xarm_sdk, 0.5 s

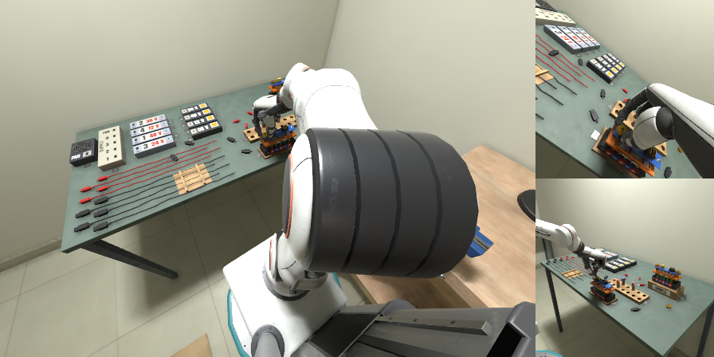R 500 -187 115, 8 -1 -100, 100 1 8, 0, tips 6 53 177, 37 78 177, 10 63 98, -14 59 88, -31 58 79. Base. Camera 2 116 589, 50 -32 -80, -54 -84 0
arm.set_servo_cartesian([499.8, -187.0, 114.7, 175.7, 0.4, 90.7])
arm.set_gripper_position(0)
arm.move_thumb(5.6, 52.5, 176.5)
arm.move_index(36.9, 78.4, 177.1)
arm.move_middle(9.7, 63.2, 97.9)
arm.move_ring(-14.3, 59.0, 88.5)
arm.move_little(-31.0, 58.2, 79.3)
base.move(0.0, 0.0, 0.0)

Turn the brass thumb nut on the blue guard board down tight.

arm.set_servo_cartesian([500.0, -186.8, 114.3, 175.6, 0.4, 90.7])
arm.move_thumb(22.1, 62.2, 173.4)
arm.move_index(28.2, 69.3, 172.8)
arm.move_middle(9.7, 63.2, 98.0)
arm.move_ring(-14.3, 59.0, 88.2)
arm.move_little(-30.4, 58.3, 78.8)
base.move(0.0, 0.2, 0.0)
